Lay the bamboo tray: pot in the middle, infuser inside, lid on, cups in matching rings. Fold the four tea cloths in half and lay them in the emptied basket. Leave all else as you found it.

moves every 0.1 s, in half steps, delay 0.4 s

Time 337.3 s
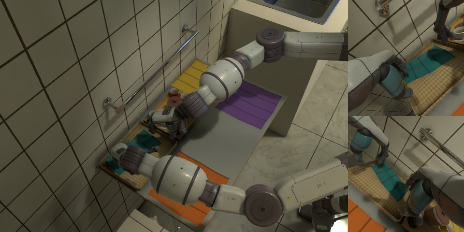C551 R478795461494600503407493537062t521517653i530599654m506600654e593730527 L440800426498600504567504426055t521479653i530404655m506404655e562756361

L480520527498506502500t500496500i500505500m500505500
L481522525500506502500t500496500i500505500m500505500
L483524523500504500500t500496500i500505500m500505500
L487526518498504500500t500496500i500504500m500504500
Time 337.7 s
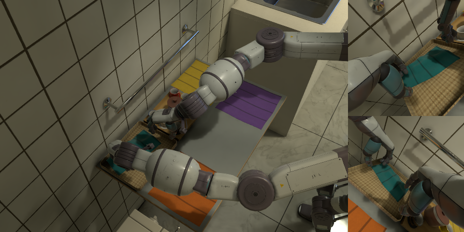C551 R478795461494600503407493537062t521517653i530599654m506600654e593730527 L435804432499600503564503423047t522476653i530409655m506408655e558753373

L492524513t500496500m500503500
L497520505t500498500i500502500m500501500
L498514500t500494499i500505499m500503499
L500510500t499498500i500501500m500501500
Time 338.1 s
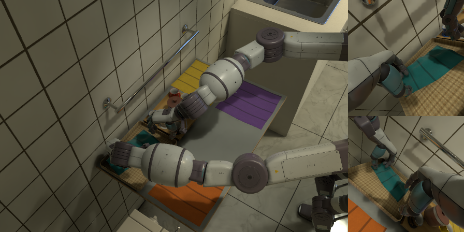C551 R478795460494600503407493537062t521517653i530599654m506600654e593730527 L432809437499600503561503421036t522471653i530415655m506415655e554748386

L500506500i500499500m500499500
Lm500499500
Lm500499500
hold
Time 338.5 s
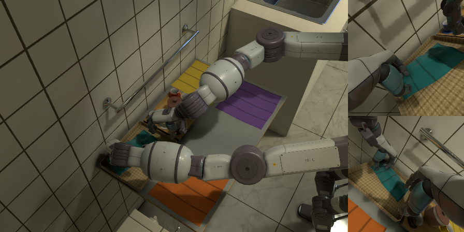C551 R478795461494600503407493537062t521517653i530599654m506600654e593730527 L431813438498600502560503420028t522467653i530419654m506418654e553746392

hold
L500504500
L500508500
hold
L500504502
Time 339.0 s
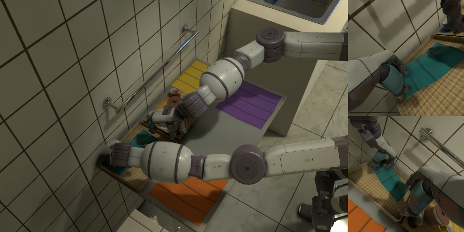C551 R478795461494600503407493537062t521517653i530599654m506600654e593730527 L431813438498600502560503420030t521467653i530417655m506417654e553746393

L500506500
L500504500
hold
Lt501500500
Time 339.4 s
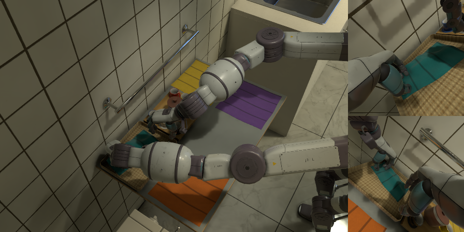C551 R478795461494600503407493537062t521517653i530599654m506600654e593730527 L431814438498600502560503420030t521467653i530417654m506417654e553746393

L500504500
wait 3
Li500499501
L500506500
hold
Lt501501500
Li500499500
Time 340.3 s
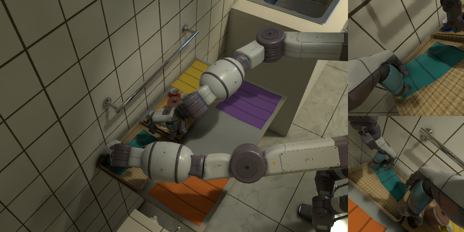C551 R478795461494600503407493537062t521517653i530599654m506600654e593730527 L431814438498600502560503420030t521467653i530417654m506417654e553745394

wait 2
L504504497500498500500
L505504495
L509504493500496498500
L513506490500494498500i500500499
L517504489500492500500t499500500
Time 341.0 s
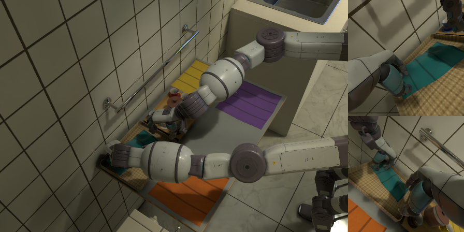C551 R479795461494600503407493537062t521517653i530599654m506600654e593730527 L431814438498600502560503420030t521467653i530417655m506417654e553745394

L516506487500492500500
L516504487502494500500i501500500
L516504487502494500500
L517504489500494500500t500502500
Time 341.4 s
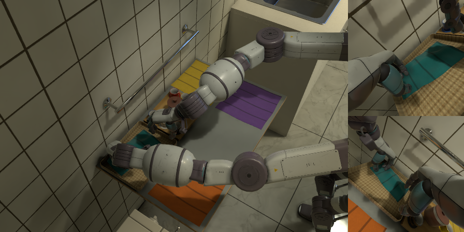C551 R478795461494600503407493537062t521517653i530599654m506600654e593730527 L432814437498600502562503422031t522467653i530416655m506417654e555751387

L517504489500492498500i500501500
L517504489502492498500t501503501i499501500
L516504487502494500500i499499500
L516504487500494500500t501497500i499501500m500501500
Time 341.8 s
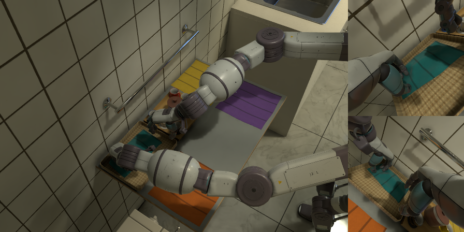C551 R478795460494600503407493537062t521517653i530599654m506600654e593730527 L436814435498600502566503425029t521466653i530416654m506417654e559757377

L516506487500492500500t501494499i500503500m500502500
L514506488502492500500
L517504489502494500500t501498500m500502500
L517504489500494498500t500501501
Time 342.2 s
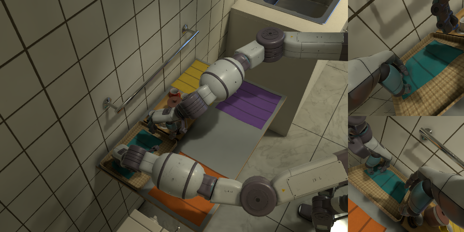C551 R478795461494600503407493537062t521517653i530599654m506600654e593730527 L439814433498600502570503429030t521467653i530416654m506417654e561761370

L515504490500494498500t500502501
L511504490m500501500
L509506493500496500500
L507506495
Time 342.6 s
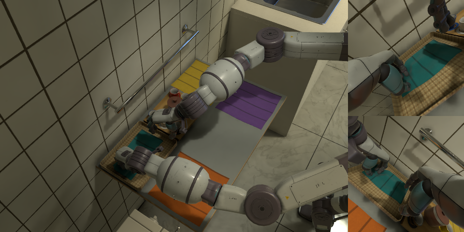C551 R478795461494600503407493537062t521517653i530599654m506600654e593730527 L443814431497600502574503433022t522461652i530419654m506418654e564764364

L506504497
L502504498500498498500
hold
L500504498500500500500t500503500
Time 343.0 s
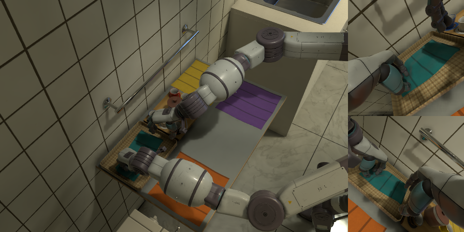C551 R478795461494600503407493537062t521517653i530599654m506600654e593730527 L445814429498600502576503435021t522461652i530419654m506420654e566765360

hold
L500500500
L500496500t500502501
L500492498
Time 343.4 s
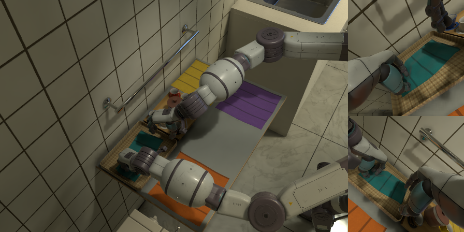C551 R478795461494600503407493537062t521517653i530599654m506600654e593730527 L446814429498600502577503436021t522461653i530419654m506420654e567765360

L500482498
L500472500t500503500i500498500m500498500
L496468501500502502500m500497500
L490470501t500502500m500498500
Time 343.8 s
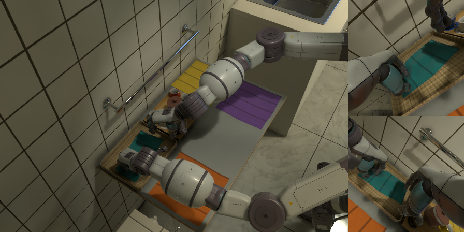C551 R478795460494600503407493537062t521517653i530599654m506600654e593730527 L446814429498600502577503436023t521463653i530419654m506420654e567765359

L482474503502504500500t500504500i500496500m500496500
L479478507502504502500t500502500i500498500m500498500
L475486510t500505500i500495500m500495500
L475492512500502500500t500502500i500499500m500499500
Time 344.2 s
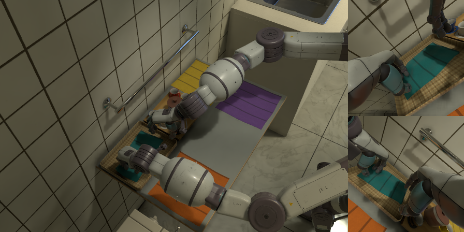C551 R478795461494600503407493537062t521517653i530599654m506600654e593730527 L445809429497600502577504436027t521466653i530418654m506418654e566764358

L479496511500502500500t500505500i500496500m500496500
L483500509t500502500i500499500m500499500
L486500504t500505500i500495500m500495500
L492500501500500502500t500506500i500494500m500494500
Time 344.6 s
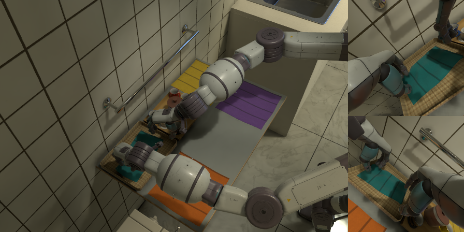C551 R478795460494600503407493537062t521517653i530599654m506600654e593730527 L441804430496600503575505434034t521469653i530415654m506415654e563761362

hold
L500500502
hold
hold
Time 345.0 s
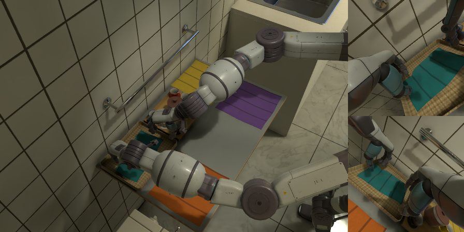C551 R478795461494600503407493537062t521517653i530599654m506600654e593730527 L437804432497600504574505433041t521473653i530411654m506411654e561758368

L496504503t500498500i500501500m500501500
L495508505498500498500t501496500
L491512509498498498500t501491499i500504500m500502500
L490514512497496496500t500498500i500502500m500502500
